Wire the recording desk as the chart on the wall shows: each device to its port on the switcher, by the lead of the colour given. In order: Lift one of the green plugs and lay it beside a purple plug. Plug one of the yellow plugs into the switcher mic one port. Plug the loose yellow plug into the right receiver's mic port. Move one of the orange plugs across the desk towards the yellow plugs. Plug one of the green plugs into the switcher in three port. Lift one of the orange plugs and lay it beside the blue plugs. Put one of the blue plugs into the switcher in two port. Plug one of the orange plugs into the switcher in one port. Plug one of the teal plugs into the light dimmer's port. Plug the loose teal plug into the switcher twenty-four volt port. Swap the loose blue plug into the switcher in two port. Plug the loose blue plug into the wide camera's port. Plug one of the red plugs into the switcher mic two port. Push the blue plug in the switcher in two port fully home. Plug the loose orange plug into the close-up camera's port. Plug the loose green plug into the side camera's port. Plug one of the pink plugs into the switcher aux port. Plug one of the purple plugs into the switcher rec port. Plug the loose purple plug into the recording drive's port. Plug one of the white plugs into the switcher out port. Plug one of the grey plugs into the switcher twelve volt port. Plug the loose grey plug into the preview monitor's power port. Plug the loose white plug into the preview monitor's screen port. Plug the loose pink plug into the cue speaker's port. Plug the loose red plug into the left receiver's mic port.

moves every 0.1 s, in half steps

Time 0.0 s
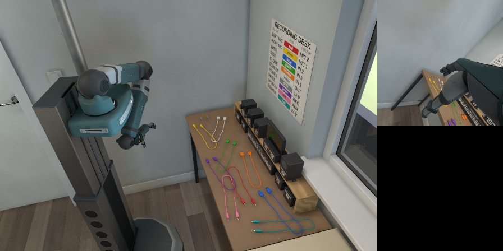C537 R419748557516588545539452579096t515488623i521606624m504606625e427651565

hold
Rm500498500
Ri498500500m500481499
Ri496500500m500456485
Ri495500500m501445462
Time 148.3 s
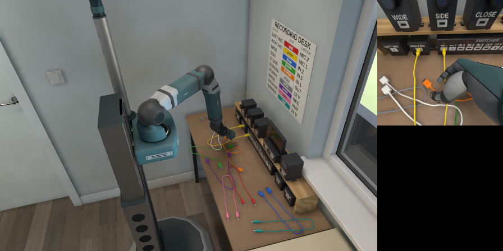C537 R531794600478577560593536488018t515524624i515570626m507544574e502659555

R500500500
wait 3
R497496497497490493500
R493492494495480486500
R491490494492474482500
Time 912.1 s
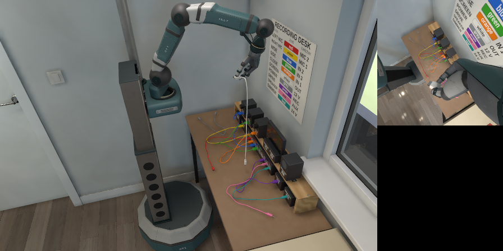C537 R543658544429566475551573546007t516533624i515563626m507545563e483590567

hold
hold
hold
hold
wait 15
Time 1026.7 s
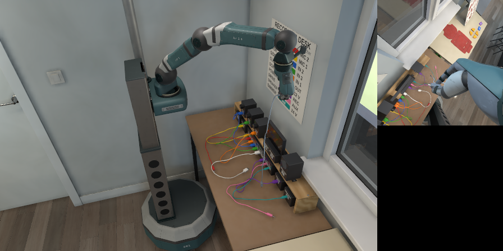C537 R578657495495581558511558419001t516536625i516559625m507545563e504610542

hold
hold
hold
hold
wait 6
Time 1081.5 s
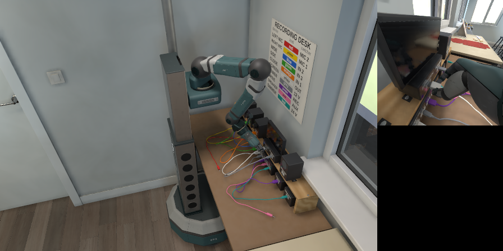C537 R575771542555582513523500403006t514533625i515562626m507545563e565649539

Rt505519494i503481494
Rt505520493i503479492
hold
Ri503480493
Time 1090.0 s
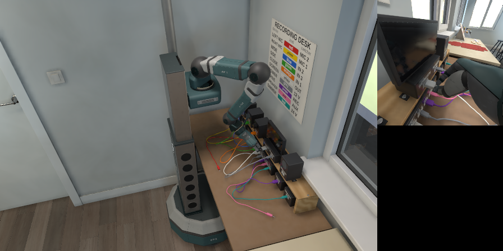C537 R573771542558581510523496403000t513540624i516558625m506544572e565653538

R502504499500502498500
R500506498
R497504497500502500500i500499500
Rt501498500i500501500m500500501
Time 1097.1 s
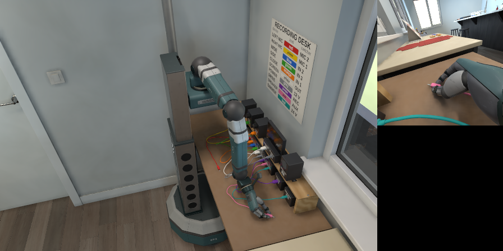C537 R568804458573561469461500408000t517537624i517558625m507544571e533687516

Rm500500497
Ri502482493m500500497
hold
Rm500500497
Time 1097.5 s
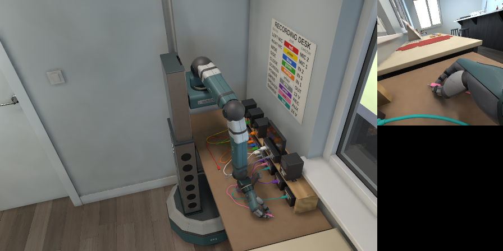C537 R568804459573561469461500408000t517537624i517558625m507544567e533687516

hold
R500498500m500500497
R500478502
R501452504498498501500t500514495i501484494m500501498
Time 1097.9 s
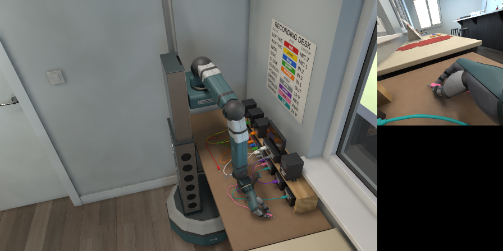C537 R568802459573562469461500408000t516538624i517559625m507544564e533686516

R506428520495496503500t501508497i501490496
R513420540491492502500t501507498i501490497
R519426560486486505500t502510497i502489496
R520436573482484506500t502512496i502488496
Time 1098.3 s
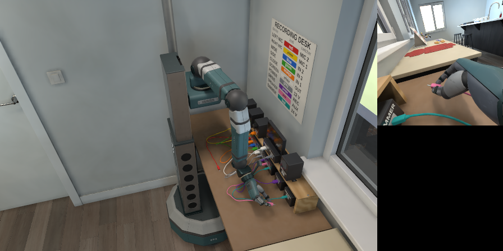C537 R570787466573562470466494406000t516536624i516558625m507545563e537671515

R521444575480482506500t502514495i502486495
R519452568483484504500t502516494i503484494
R517464551487488503500t502517494i503482493
R512476536489492502500
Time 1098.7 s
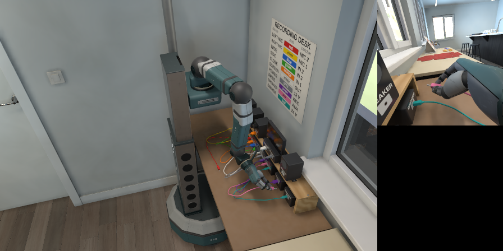C537 R572777480573561470477481405000t516537624i517558625m507545563e541664518

R509488521494494501500
Rt502514495i501485494
Rt502509498i500490497
Rt502507498i500492498
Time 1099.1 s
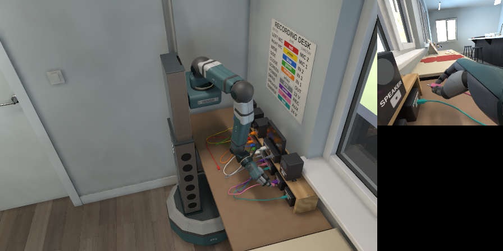C537 R574775482574561470479478405000t516537624i516558625m507545563e543664518

hold
Ri501492497
hold
hold
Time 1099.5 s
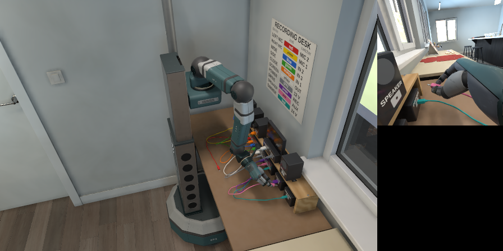C537 R574775482574561470479479405001t517536624i516559625m507545563e543664518

B495500500
B483500500
B469500500
B457500500
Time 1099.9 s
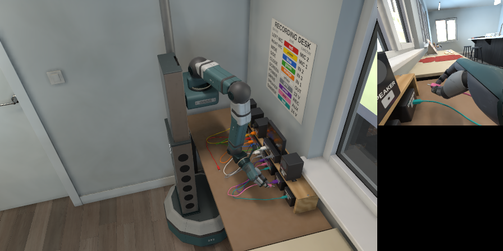C537 R568775481573561470479478405001t517536624i516559625m507545563e536664517

B447500500
B440500500
B436500500
B437500501
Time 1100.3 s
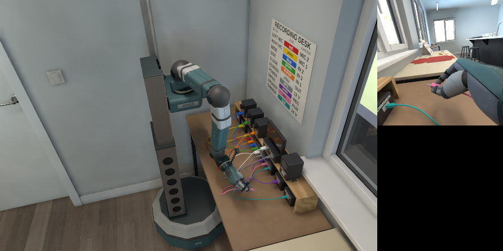C537 R544775476574561470479479405001t517536624i516559625m507545563e513664512

B441500501
Rt499508498 B448500500
B458500500
B470500500
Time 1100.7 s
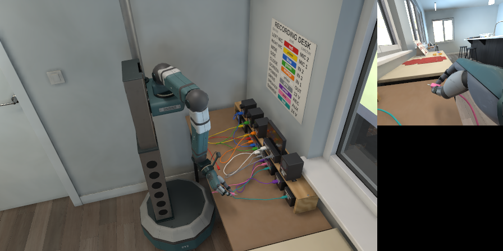C537 R522775471574561470479479405001t516536625i516559625m507545563e491664507

B484500500
hold
hold
hold
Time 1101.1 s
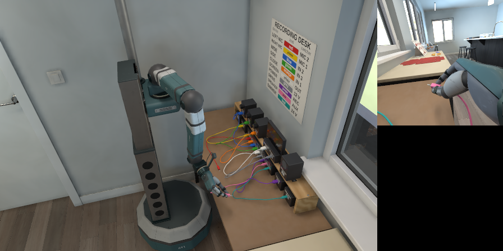C537 R518775470574561470479479405001t516536625i516559625m507545563e487664506

hold
hold
hold
R504500501
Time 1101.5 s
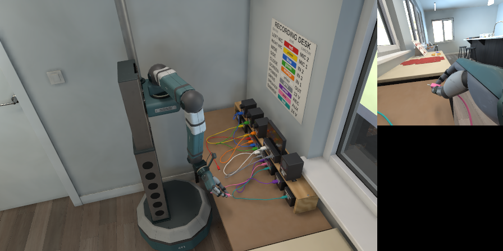C537 R518775470574561470479479405001t516536625i516559625m507545563e487664506

R524496510498494500500
R551494520496486501500t501508497
R577490529493480502500
R594488535491478502500
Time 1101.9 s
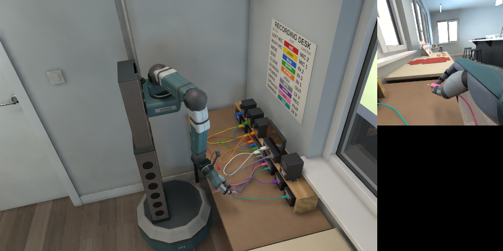C537 R528774474575561475487476404001t516536624i516559625m507545563e493664510

R602488539492476500500
R603488541492476500500t501509497i501491497
R604486539490476500500t502511497i502489497
R606486540490476500500t502513496i502488496
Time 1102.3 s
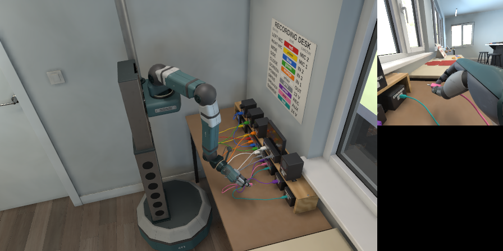C537 R549771482579559484504469405000t516536624i516558625m507545563e503663518

R605486542492478500500t502514495i503486495
R601488541492480500500t502516495i503484494
R592498535492482500500t502517494i503482493
R579508529494486499500
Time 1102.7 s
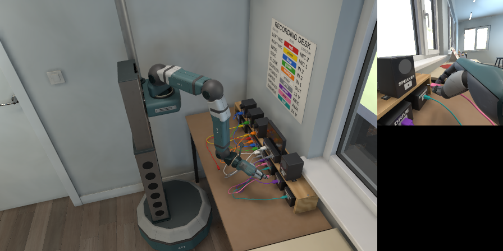C537 R568769489580559491517464408000t517537624i517558626m507545563e511664526

R559510520498490500500
R540508512500494500500
R519504505
Rt501512496i501488495
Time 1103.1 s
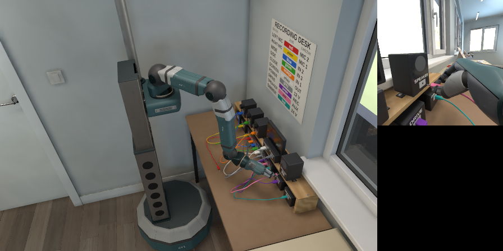C537 R579772493581559496523462410000t517537624i517558625m507545563e514668530

Rt501507498i500492497
hold
hold
hold
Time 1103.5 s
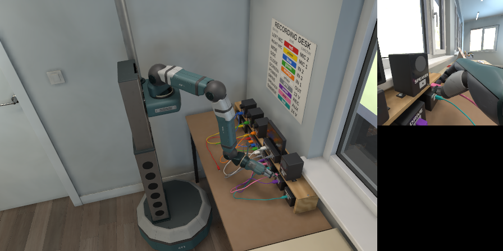C537 R579772493581559496523462410001t517536624i516559625m507545563e514668530

hold
R506498499510502502500
R512498501521502507500
R514498501527504508500t500509497i501491497
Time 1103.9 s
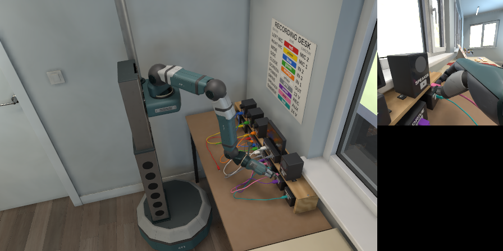C537 R581771493580560500523469408001t517536625i516559625m507545563e514665530

R512496501525504508500
R506498499515502506500t500508498i501492498
Rt501508497i502491497
hold
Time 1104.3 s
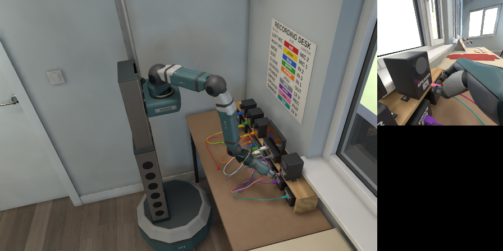C537 R582771493577563505522481404001t517536624i516559625m507545563e514661531

Ri501492497
hold
R500500500500500500500
hold
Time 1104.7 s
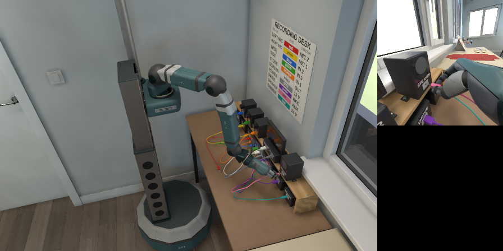C537 R582771493577563505522481404001t517536624i516559625m507545563e514661531

hold
R502500500
R506502499
R508502500
R508500502
